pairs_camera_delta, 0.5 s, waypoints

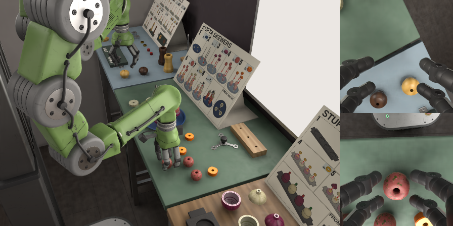R -9 160 1075, 1 80 59, -35 -56 76, 34, tips 18 -25 147, 18 25 147, -18 25 147, -18 -25 147. L -200 -226 1429, 1 81 59, -99 -10 14, 55, tips 18 36 146, 18 -36 147, -18 -36 147, -18 36 146. Base. Camera 795, -1 -80 -59

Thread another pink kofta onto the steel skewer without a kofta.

R: position x=-1 y=+4 z=+3 rotation rx=-0.1 ry=+0.3 rz=+0.4 grip=-12 thumb thumb_x=+0 thumb_y=+9 thumb_z=+0 index index_x=+0 index_y=-9 index_z=+0 middle middle_x=+0 middle_y=-9 middle_z=+0 ring ring_x=+0 ring_y=+9 ring_z=+0 | L: position x=-1 y=+0 z=+0 rotation rx=+0.8 ry=-0.1 rz=-0.3 grip=-1 thumb thumb_x=+0 thumb_y=+0 thumb_z=+0 index index_x=+0 index_y=+0 index_z=+0 middle middle_x=+0 middle_y=+0 middle_z=+0 ring ring_x=+0 ring_y=+0 ring_z=+1 | base forward=+0 left=+0 turn_left=+0.0
